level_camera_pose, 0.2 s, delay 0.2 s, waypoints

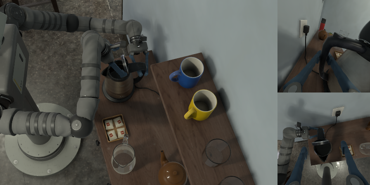R -13 1548 791, 43 89 12, 27 0 -96, 124. L 110 1757 831, 23 21 -95, -96 -13 -26, 12. Camera 1903, 5 92 38, 100 -5 0
R497887448543589512527500404124 L527939458523521405404487474012

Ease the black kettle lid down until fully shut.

R497887453541591510525500403124 L527939458521520404404486475000
